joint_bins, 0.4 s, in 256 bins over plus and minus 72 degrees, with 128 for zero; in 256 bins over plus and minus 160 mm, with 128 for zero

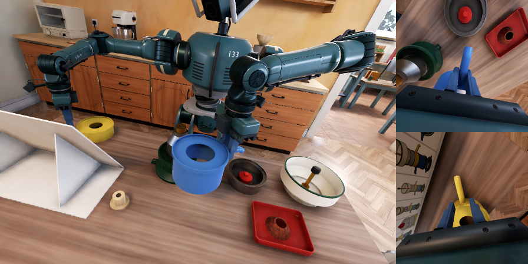R joints 105 95 -112 105 -93 84 -121, 339 -511 81, 0 -1 -100, -76 -65 1, 34. L joints 116 24 -113 94 -67 78 9, 469 90 187, 0 0 -100, 80 60 1, 16. Torso joints 316. Base. Camera 852 41 481, -84 -8 -54, -17 98 13

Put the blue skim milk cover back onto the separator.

128 128 128 128 128 128 128 79 136 125 141 134 136 139 111 0 128 128 128 128
